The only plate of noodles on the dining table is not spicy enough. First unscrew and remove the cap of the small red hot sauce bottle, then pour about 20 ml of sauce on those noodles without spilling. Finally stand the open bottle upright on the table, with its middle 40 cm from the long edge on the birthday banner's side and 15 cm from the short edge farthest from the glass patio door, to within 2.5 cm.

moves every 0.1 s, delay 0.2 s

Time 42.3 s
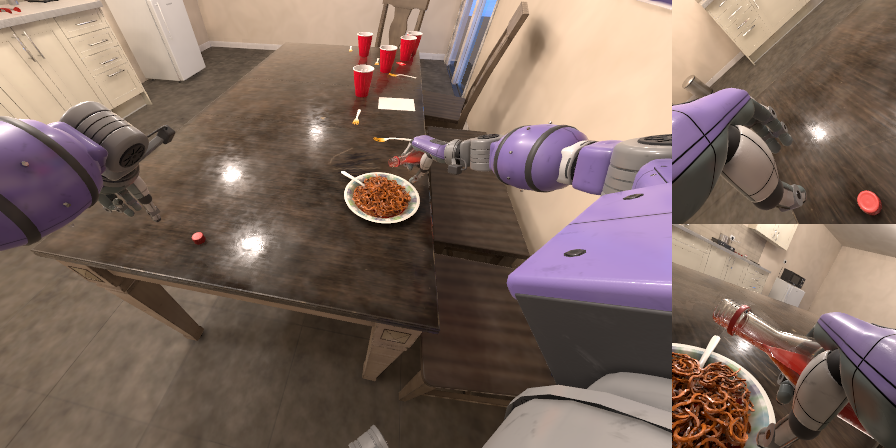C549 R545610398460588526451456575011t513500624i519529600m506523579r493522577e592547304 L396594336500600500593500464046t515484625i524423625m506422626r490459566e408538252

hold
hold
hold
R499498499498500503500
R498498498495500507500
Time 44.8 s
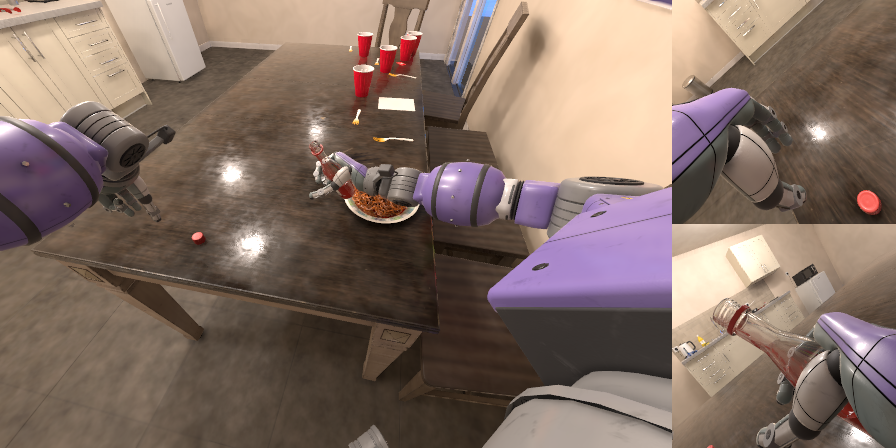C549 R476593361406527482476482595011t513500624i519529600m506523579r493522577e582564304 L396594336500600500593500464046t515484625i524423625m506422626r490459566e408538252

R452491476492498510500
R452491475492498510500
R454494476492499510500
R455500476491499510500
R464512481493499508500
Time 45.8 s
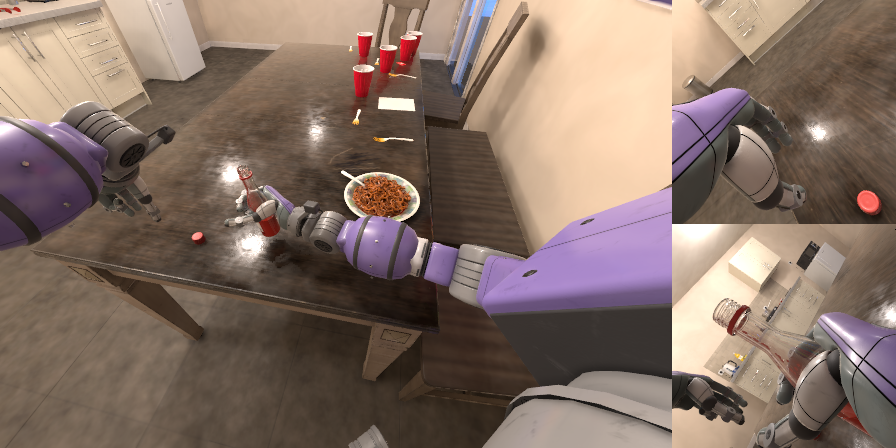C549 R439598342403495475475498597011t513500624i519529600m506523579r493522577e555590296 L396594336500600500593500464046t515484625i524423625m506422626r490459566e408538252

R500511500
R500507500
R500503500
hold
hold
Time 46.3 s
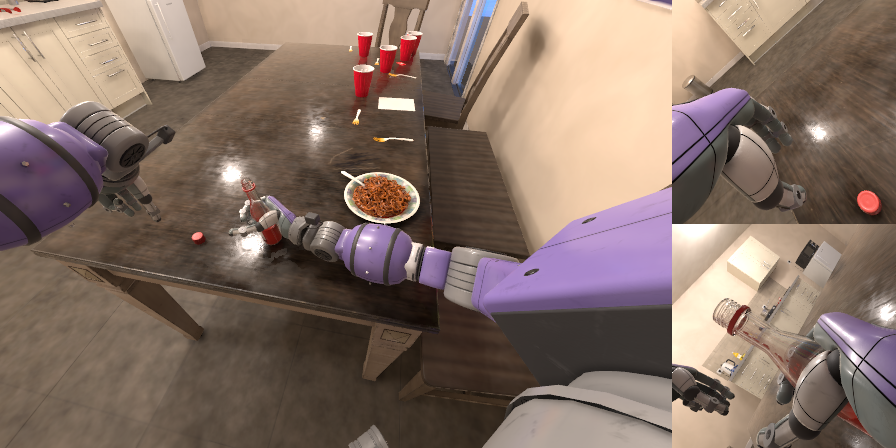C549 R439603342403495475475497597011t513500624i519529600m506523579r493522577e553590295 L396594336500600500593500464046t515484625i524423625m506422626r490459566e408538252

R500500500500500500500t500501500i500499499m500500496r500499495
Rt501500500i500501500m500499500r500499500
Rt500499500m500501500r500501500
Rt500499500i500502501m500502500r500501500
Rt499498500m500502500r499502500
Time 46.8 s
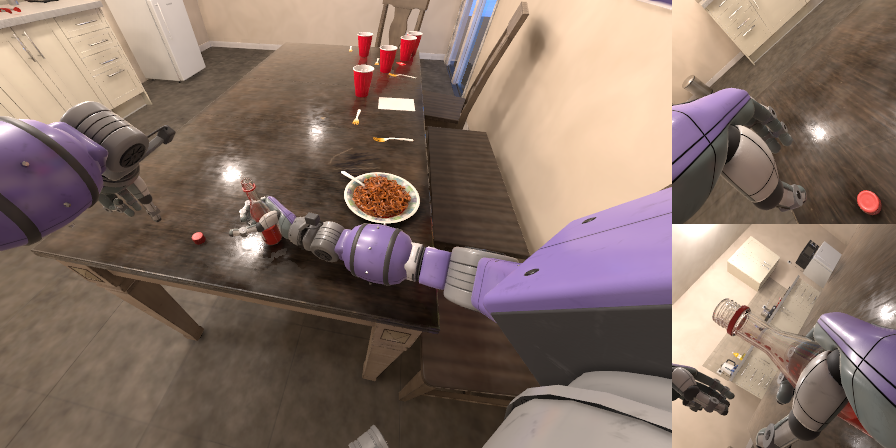C549 R439603342403495475475497597013t514498623i519530600m506523581r492522580e553590295 L396594336500600500593500464046t515484625i524423625m506422626r490459566e408538252

Rt499498500i501504503m500504503r499503502
Rt501493500i502526517m499526528r497527528
Rt502489499i503554524m498554539r496558538
Ri502566517m499584531r496576531
Rt501496499i500541506m499547516r499550514
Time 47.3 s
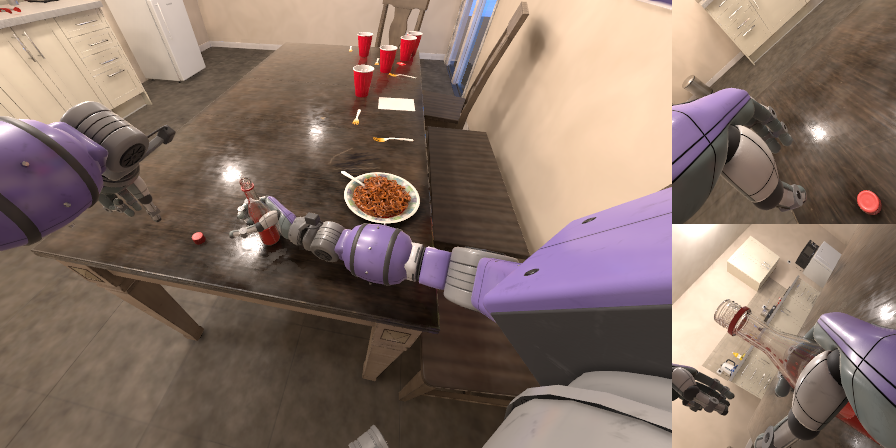C549 R439603342403495475475497597045t515491623i521555618m505546608r489546607e553590296 L396594336500600500593500464046t515484625i524423625m506422626r490459566e408538252

Rt500501500i499516500m499522503r500521502
Rr500502501
hold
hold
R512499502
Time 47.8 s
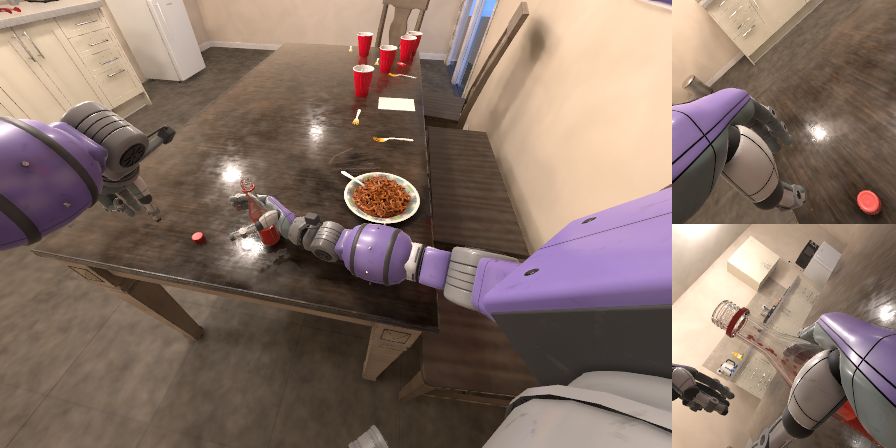C549 R439603342403495475475497597094t515488623i521597626m504596625r487597622e553590296 L396594336500600500593500464046t515484625i524423625m506422626r490459566e408538252

R524497505
R537496508r500501500
R542494510
R545491510
R542486509
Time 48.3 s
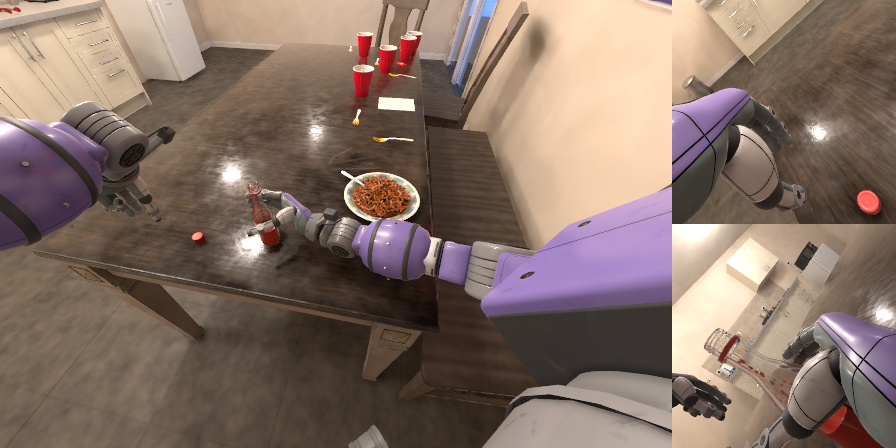C549 R453602346403496475476497597093t515488623i521596626m504596625r487597622e565585297 L396594336500600500593500464046t515484625i524423625m506422626r490459566e408538252

R536475508t500501501
R527465507t500503502
R519465505t500504502
R514470503t500505502
R510477502t500505501
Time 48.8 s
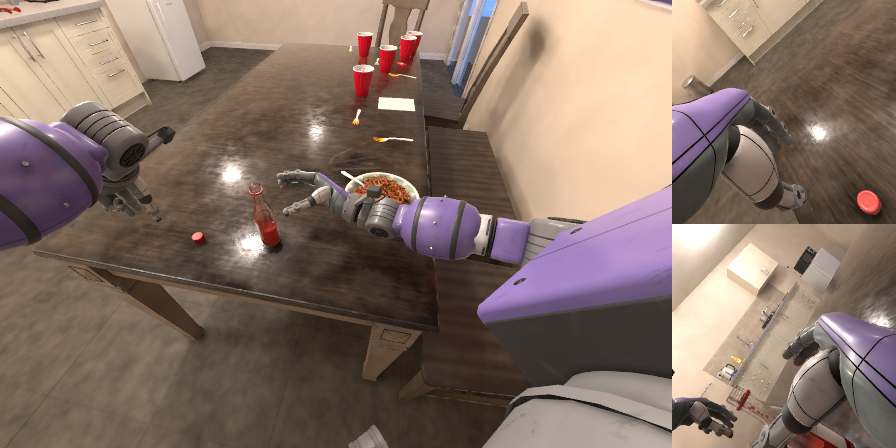C549 R470588349403495475476498597091t515490624i521596626m504596625r487598622e581573298 L396594336500600500593499464046t515484625i524423625m506422626r490459566e408538252

R506485502t500504500
R503492501t500504500
hold
hold
hold
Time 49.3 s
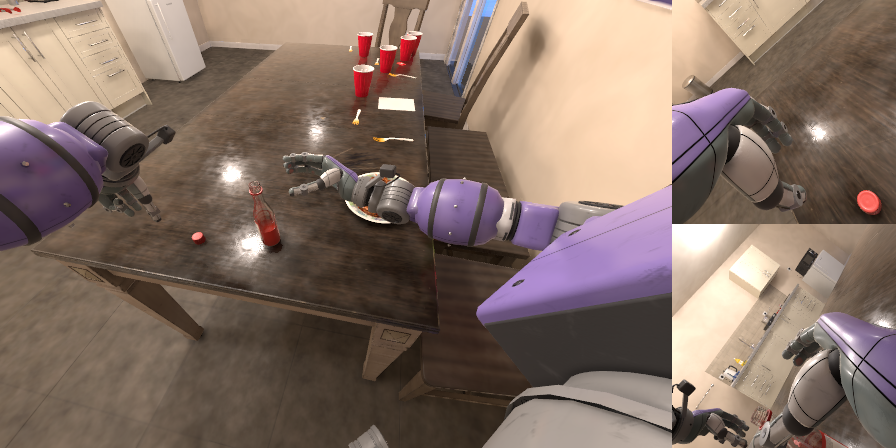C549 R473581350403495475475497597084t516497625i521596626m504596625r487598622e585568299 L396594336500600500593500464046t515484625i524423625m506422626r490459566e408538252

hold
hold
hold
hold
hold
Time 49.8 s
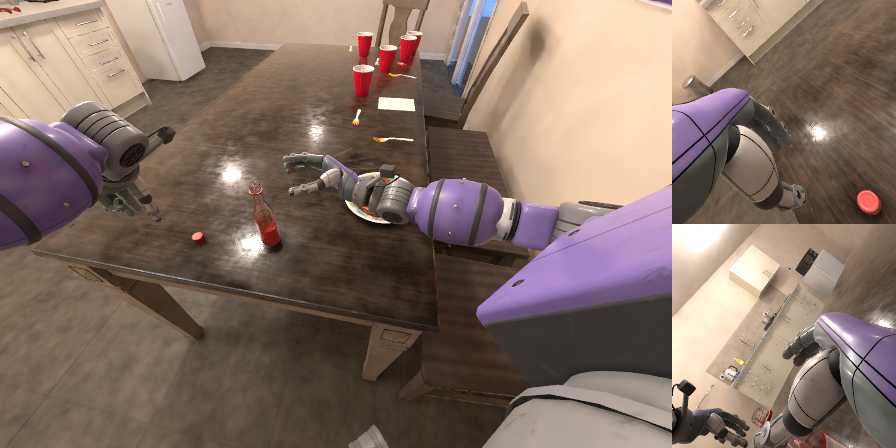C549 R473581350403495475475497597084t516497625i521596626m504596625r487598622e585568299 L396594336500600500593500464046t515484625i524423625m506422626r490459566e408538252

hold
hold
hold
hold
hold
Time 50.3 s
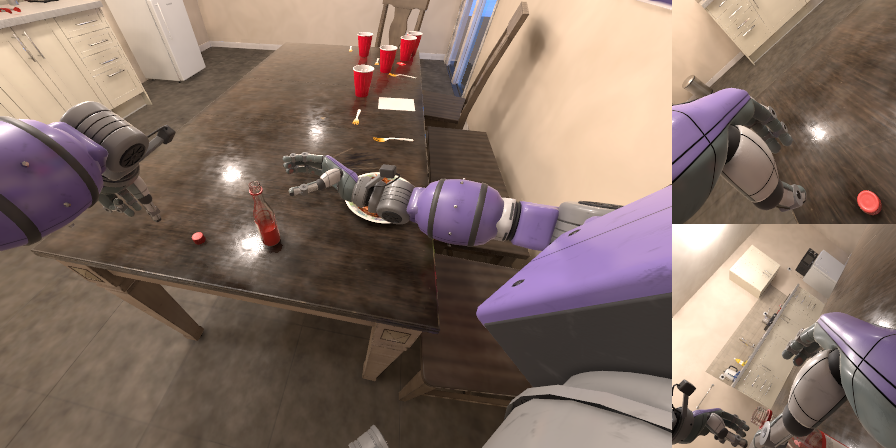C549 R473581350403495475475497597084t516497625i521596626m504596625r487598622e585568299 L396594336500600500593500464046t515484625i524423625m506422626r490459566e408538252

hold
hold
hold
hold
hold
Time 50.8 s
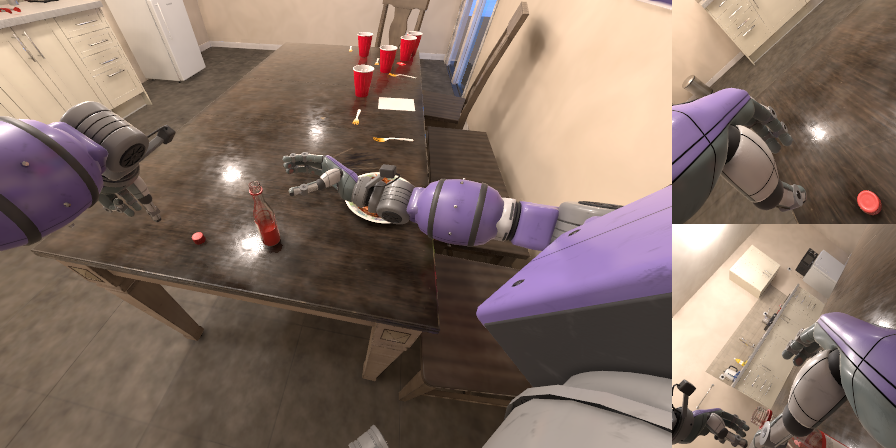C549 R473581350403495475475497597084t516497625i521596626m504596625r487598622e585568299 L396594336500600500593500464046t515484625i524423625m506422626r490459566e408538252

done
